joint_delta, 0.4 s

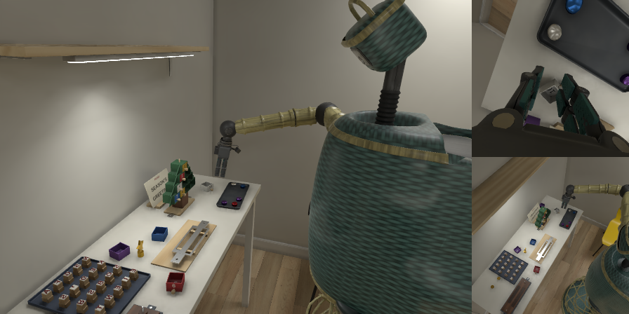R joints 101 72 69 99 -89 -70 3, 733 -520 94, 15 5 -99, -39 92 -1, 34. Torso joints 664. Base. Camera 107 846 722, 35 -87 -34, -92 -38 3

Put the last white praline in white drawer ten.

R506553498562412518806500 T499 B500500500
